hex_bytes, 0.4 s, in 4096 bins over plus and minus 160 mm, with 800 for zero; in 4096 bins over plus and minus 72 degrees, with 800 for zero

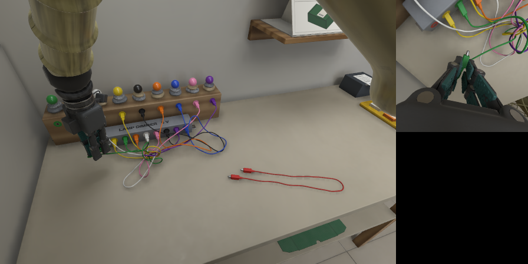R -262 445 426, 1 100 -1, 84 -1 -54, 11. Base. Camera 1351, 2 66 75, 100 -4 0

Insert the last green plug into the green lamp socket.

7002BF7677F2809449FF2800800800
